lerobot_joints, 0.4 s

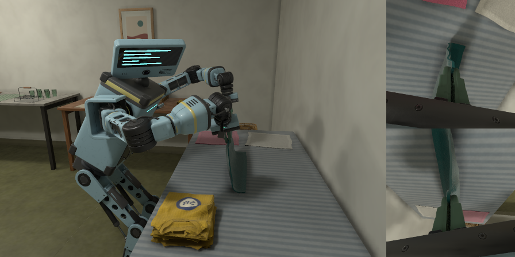R joints 121 54 -77 93 111 -77 119, 571 -229 1009, 14 53 -84, -96 -12 -24, 3. L joints 147 38 -107 95 -77 82 -35, 565 205 1009, 17 0 -99, 99 1 17, 3. Torso joints 365. Base. Camera 609 -1327 1388, -16 94 -29, 99 16 -1
{"right_j1.pos": 121.3, "right_j2.pos": 54.0, "right_j3.pos": -76.8, "right_j4.pos": 92.9, "right_j5.pos": 110.6, "right_j6.pos": -76.8, "right_j7.pos": 118.6, "right_grip.pos": 3, "left_j1.pos": 146.9, "left_j2.pos": 38.3, "left_j3.pos": -107.4, "left_j4.pos": 95.1, "left_j5.pos": -76.9, "left_j6.pos": 82.3, "left_j7.pos": -35.3, "left_grip.pos": 3, "t1.pos": 365.0, "forward.pos": 0.0, "left.pos": 0.0, "turn_left.pos": 0.0}

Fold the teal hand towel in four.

{"right_j1.pos": 118.9, "right_j2.pos": 57.0, "right_j3.pos": -76.9, "right_j4.pos": 98.1, "right_j5.pos": 111.8, "right_j6.pos": -76.8, "right_j7.pos": 120.2, "right_grip.pos": 0, "left_j1.pos": 145.7, "left_j2.pos": 40.0, "left_j3.pos": -107.7, "left_j4.pos": 99.8, "left_j5.pos": -75.7, "left_j6.pos": 83.0, "left_j7.pos": -32.7, "left_grip.pos": 0, "t1.pos": 365.0, "forward.pos": 0.1, "left.pos": -0.2, "turn_left.pos": 0.0}
